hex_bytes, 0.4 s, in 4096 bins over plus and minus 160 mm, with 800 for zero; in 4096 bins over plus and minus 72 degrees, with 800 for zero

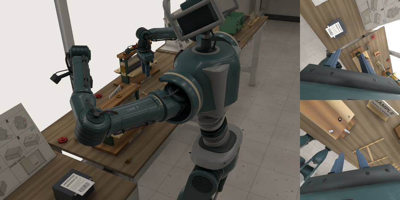R -61 721 1486, 0 100 0, -40 0 91, 38. L -296 592 989, -21 97 13, -32 -19 93, 58. Base. Camera 986, -3 51 86, 100 5 0

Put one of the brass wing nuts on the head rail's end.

32DA9C815802806A10A82800800800800800800795800800800
